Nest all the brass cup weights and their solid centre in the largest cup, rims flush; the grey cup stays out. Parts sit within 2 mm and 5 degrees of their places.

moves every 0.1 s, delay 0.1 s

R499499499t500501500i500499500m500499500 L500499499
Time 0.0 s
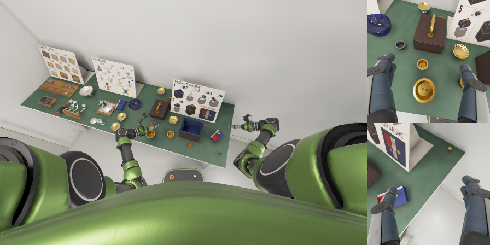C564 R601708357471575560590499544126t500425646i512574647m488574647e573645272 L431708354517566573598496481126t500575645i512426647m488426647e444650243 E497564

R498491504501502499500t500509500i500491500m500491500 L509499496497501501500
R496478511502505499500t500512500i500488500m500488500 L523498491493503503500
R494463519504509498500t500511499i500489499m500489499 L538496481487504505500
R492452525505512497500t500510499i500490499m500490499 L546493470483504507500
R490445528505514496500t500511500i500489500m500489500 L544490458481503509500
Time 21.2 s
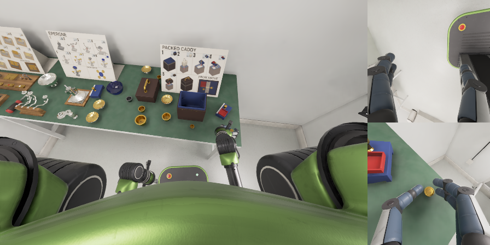C564 R573671327569558543566474430024t500479645i512518646m488522647e560637206 L440690257465593494593534483126t500575645i512426647m488426647e434619179 E497564

hold
R501501500499501502500m500499500
R502503499498501504500
R502504499498502506500
R502506499499501506500
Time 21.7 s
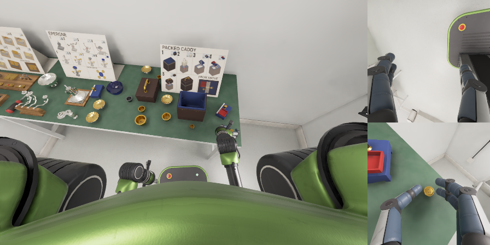C564 R573672327567561542566475429028t500477645i512521647m488522647e559637206 L440690257465593494593534483126t500575645i512426647m488426647e434619179 E497564

R501505500499501505500
hold
hold
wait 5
Rt500505500i500494500m500495500
hold
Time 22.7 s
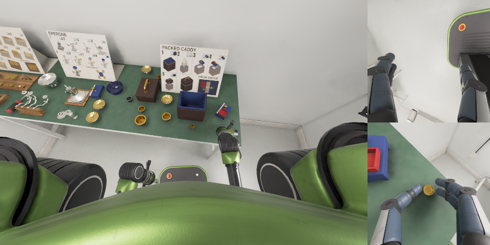C564 R573673327565565541567478429028t500477645i512521647m488522647e556637206 L440690257465593494593534483126t500575645i512426647m488426647e434619179 E497564

Rt500505500i500494500m500495500
Rt500505500i500494500m500495500
Rt500501500i500494500m500499500
Rt500501499i500499499m500498499
Rt500504498i500498498m500495498
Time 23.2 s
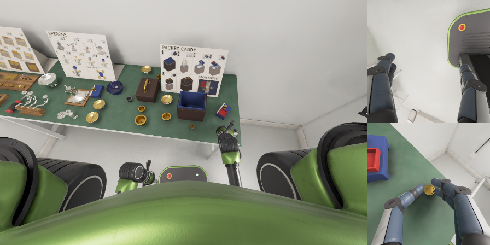C564 R573673327565565541567478429016t500482646i512513647m488518647e556637206 L440690257465593494593534483126t500575645i512426647m488426647e434619179 E497564

Rt500506498i500498499m500494498
Ri500498499
hold
Rm500494498
hold
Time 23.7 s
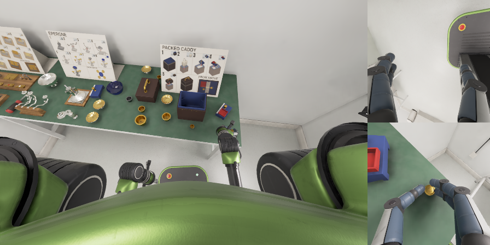C564 R573673327565565541567478429013t500484645i512510645m488518647e556637206 L440690257465593494593534483126t500575645i512426647m488426647e434619179 E497564

hold
R493490501500496500500
R485480502500492500500
R474472504500486500500
R466471506499482500500
R460475507499479500500
R455480508500478500500
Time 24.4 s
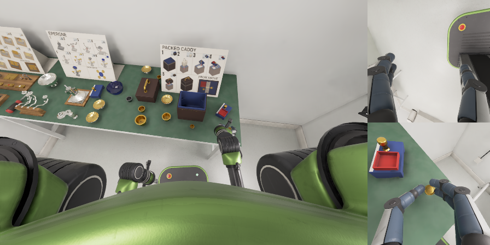C564 R566666328559565549575478438013t500484645i512510645m488518647e559637205 L440690257465593494593534483126t500575645i512426647m488426647e434619179 E497564

R451487508500478500500
R449491508500478501500
R449496506500478501500
R450499505500478501500
R453502504500477500500
